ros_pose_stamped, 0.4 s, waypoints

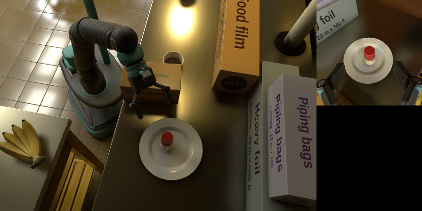R 688 64 1094, 80 -5 -60, -7 -100 0, 96. Camera 939 -105 1760, -35 25 -90, 56 83 1
pose: {position: {x: 0.6878, y: 0.0640, z: 1.0940}, orientation: {x: 0.894, y: -0.031, z: 0.446, w: 0.015}}
gripper: {position: 0.0957}

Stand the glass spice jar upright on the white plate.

pose: {position: {x: 0.6841, y: 0.0643, z: 1.1017}, orientation: {x: 0.894, y: -0.031, z: 0.446, w: 0.015}}
